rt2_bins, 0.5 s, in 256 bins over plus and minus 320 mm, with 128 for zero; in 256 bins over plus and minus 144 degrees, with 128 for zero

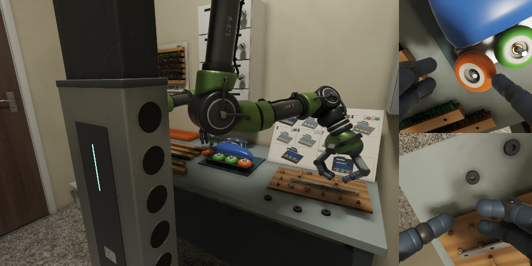R 289 -449 115, -1 0 -100, 22 98 0, 21, tips 0 -20 130, 12 18 131, -12 18 131. L 427 91 105, 4 2 -100, -56 -83 -4, 59, tips 0 37 144, 12 -38 147, -12 -39 146. Base. Camera -413 -450 426, 79 55 -26, 57 -82 -3

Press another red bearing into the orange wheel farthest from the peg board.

0 160 152 109 128 128 140 212 128 128 128 128 128 128 128 128 128 120 177 147 128 130 163 123 128 129 128 128 128 128 128 129 128 128 128 128
